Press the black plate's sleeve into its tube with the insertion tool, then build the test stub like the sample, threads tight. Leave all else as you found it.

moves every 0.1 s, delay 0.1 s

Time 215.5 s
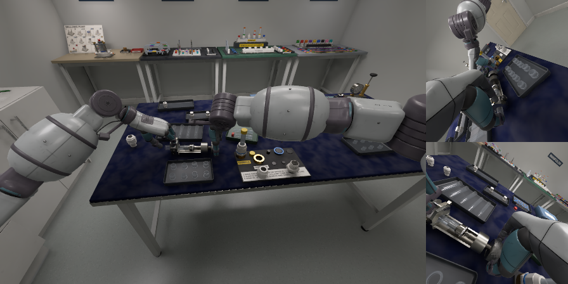C540 R502622385501599488498512599032t523517654i523584654m509554586e610551320 L450614380511595528401513495017t521468653i523415654m509445593e365599276 E499540

R499500511463500500500
R499499510463500500500m500500496e455503518 Li502508500
R499497509466500500500e454504516
R499496507478500501500m500501497e467504511
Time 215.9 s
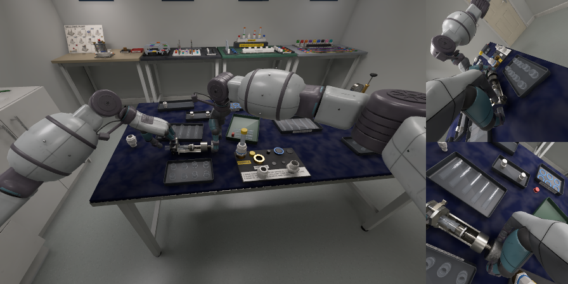C540 R502622386501580439499561580032t523517654i523584654m509554581e595552326 L449614380511595528401513495017t521468653i523416655m509445593e366599276 E499540

hold
R500499503497500500500 Li502506499
Li502505499
hold
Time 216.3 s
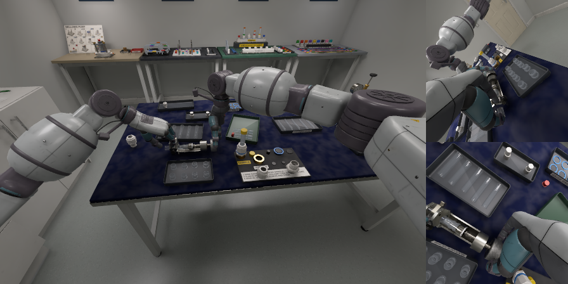C540 R501621386501571430499570571032t524518654i523585654m509555579e587553329 L449614380511595528401513495016t521468653i523417655m509445593e365599276 E499540

Rt500527495i504476493m500501499 Li502504500
R500500503497500500500t500509499i501492498m500500499
Rt500499500i500500501m500499500 Li502504500
R501503501511500500500i500499500m500499501 Li502504500
R501505498527500500500t500498500i500498499 Li502504500
